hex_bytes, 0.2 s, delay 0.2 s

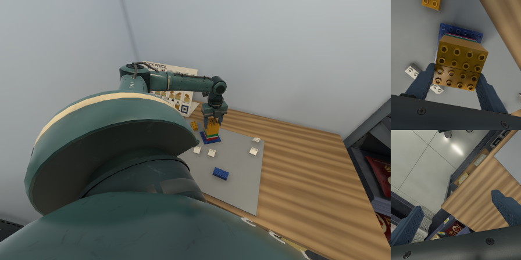R 326 184 -14, 0 100 0, -50 0 87, 110. L 87 458 524, 0 100 0, 97 0 25, 63. Base. Head 60 43. Camera 571, 0 69 73, 100 0 0

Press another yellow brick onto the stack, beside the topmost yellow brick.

8008008008008008000008008008008058067FE4B4800800800800800
